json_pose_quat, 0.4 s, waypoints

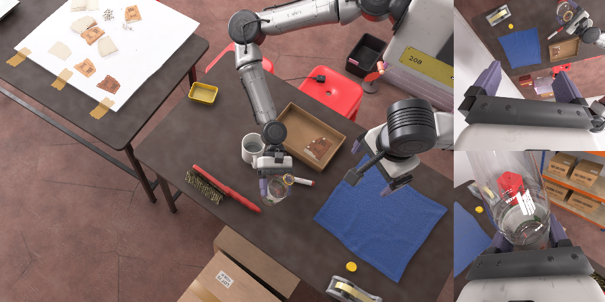R 554 -212 192, 76 54 -35, 62 -76 18, 60. L 541 -30 580, 1 -1 -100, -51 -86 1, 94. Camera 991 -92 1359, -36 -24 -90, -56 83 0
{"right": {"position": [0.554, -0.212, 0.192], "rotation": [0.120, -0.755, -0.325, -0.557], "gripper": 0.060}, "left": {"position": [0.541, -0.030, 0.580], "rotation": [0.006, 0.965, -0.263, 0.005], "gripper": 0.094}}

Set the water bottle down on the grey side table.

{"right": {"position": [0.618, -0.074, 0.141], "rotation": [0.227, -0.728, -0.337, -0.553], "gripper": 0.057}}
